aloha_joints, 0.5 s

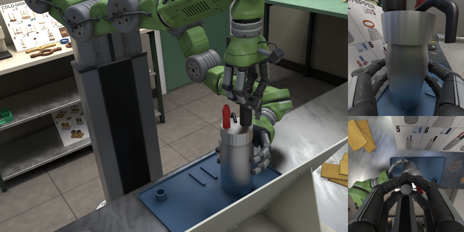R joints -25 64 28 19 123 144 -129, 643 62 250, 0 0 -100, 13 -99 0, 0, tips 19 -5 147, 18 7 146, -18 7 146, -18 -7 146. L joints 9 17 2 73 106 -87 30, 634 44 89, 44 -89 -14, -90 -44 0, 72, tips 19 45 146, 18 -43 146, -18 -43 147, -18 45 147. Torso joints 732. Base. Camera 1205 -391 638, -78 38 -50, 48 87 -9
[0.154, 0.297, 0.042, 1.269, 1.857, -1.512, 0.522, 0.57, 0.019, 0.045, 0.146, 0.018, -0.043, 0.146, -0.018, -0.043, 0.147, -0.018, 0.045, 0.147, -0.434, 1.118, 0.495, 0.326, 2.149, 2.507, -2.253, 0.00, 0.019, -0.005, 0.147, 0.018, 0.007, 0.146, -0.018, 0.007, 0.146, -0.018, -0.007, 0.146, 0.732, 0.000, 0.000, 0.000]

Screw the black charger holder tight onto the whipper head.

[0.154, 0.294, 0.042, 1.271, 1.857, -1.510, 0.520, 0.46, 0.019, 0.027, 0.144, 0.018, -0.014, 0.140, -0.018, -0.015, 0.143, -0.018, 0.018, 0.143, -0.435, 1.140, 0.319, 0.559, 2.001, 2.686, -1.259, 0.00, 0.019, 0.013, 0.136, 0.018, -0.017, 0.132, -0.018, -0.019, 0.131, -0.018, 0.018, 0.132, 0.732, 0.000, 0.000, 0.000]
